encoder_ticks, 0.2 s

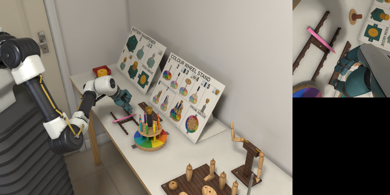R joints -17 28 121 10 -67 -34, 365 -381 913, 15 -58 -80, 80 55 -25, 15, tips 15 32 124, 24 62 126, 7 62 126, -10 40 67, -21 39 59. Torso joints 451. Base. Camera -662 -943 1746, 76 35 -55, 38 -92 -5
1856,2366,3428,2160,1285,1660,15,15,32,124,24,62,126,7,62,126,-10,40,67,-21,39,59,451,0,0,2048

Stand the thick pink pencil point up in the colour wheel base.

1944,2363,3374,2279,1189,1630,15,15,32,124,24,62,126,7,62,126,-10,40,66,-21,39,59,451,0,0,2048
